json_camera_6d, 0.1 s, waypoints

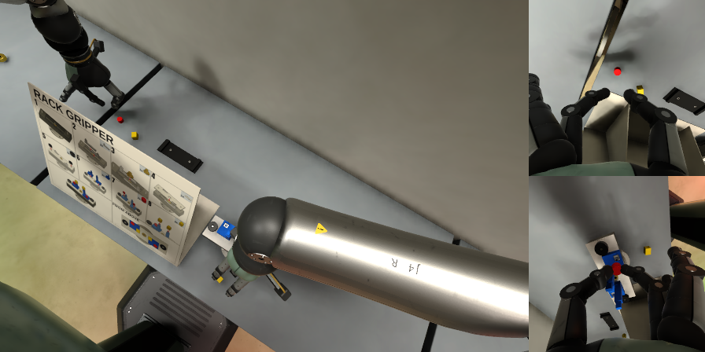R -34 185 577, -12 37 92, -72 61 -33, 9, tips 0 -14 144, 23 78 145, 0 12 146, -23 78 145. L -437 -204 714, -13 43 89, 98 18 5, 19, tips 0 19 145, 23 -102 129, 0 -18 146, -23 -102 129. Base. Camera 1582, 11 -36 -93
{"right": {"position": [-0.034, 0.185, 0.577], "rotation": [0.689, 0.699, -0.190, -0.715, 0.614, -0.335], "gripper": 0.009, "thumb": [0.000, -0.014, 0.144], "index": [0.023, 0.078, 0.145], "middle": [0.000, 0.012, 0.146], "ring": [-0.023, 0.078, 0.145]}, "left": {"position": [-0.437, -0.204, 0.714], "rotation": [0.141, -0.885, 0.444, 0.982, 0.182, 0.052], "gripper": 0.019, "thumb": [0.000, 0.019, 0.145], "index": [0.023, -0.102, 0.129], "middle": [0.000, -0.018, 0.146], "ring": [-0.023, -0.102, 0.129]}, "base": [0.000, 0.000, 0.000]}

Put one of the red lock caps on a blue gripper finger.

{"right": {"position": [-0.036, 0.191, 0.593], "rotation": [0.695, 0.695, -0.185, -0.709, 0.620, -0.336], "gripper": 0.000, "thumb": [0.000, 0.009, 0.132], "index": [0.023, 0.078, 0.145], "middle": [0.000, -0.023, 0.123], "ring": [-0.023, 0.078, 0.145]}, "left": {"position": [-0.436, -0.204, 0.715], "rotation": [0.150, -0.882, 0.447, 0.981, 0.190, 0.046], "gripper": 0.020, "thumb": [0.000, 0.019, 0.145], "index": [0.023, -0.102, 0.129], "middle": [0.000, -0.018, 0.146], "ring": [-0.023, -0.102, 0.130]}, "base": [0.000, 0.000, 0.000]}
